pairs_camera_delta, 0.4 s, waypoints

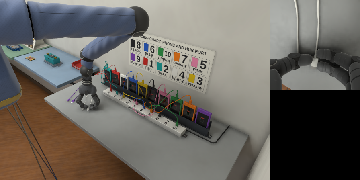R -303 118 1298, -5 89 45, 100 5 3, 8, tips 0 -17 159, 15 12 160, -15 15 160. Base. Camera 1661, 1 -84 -54

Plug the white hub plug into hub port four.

position x=+0 y=+1 z=+1 grip=-5 thumb thumb_x=+0 thumb_y=+2 thumb_z=-1 index index_x=+0 index_y=-4 index_z=-1 middle middle_x=+0 middle_y=-3 middle_z=-1 | base forward=+0 left=+0 turn_left=+0.0
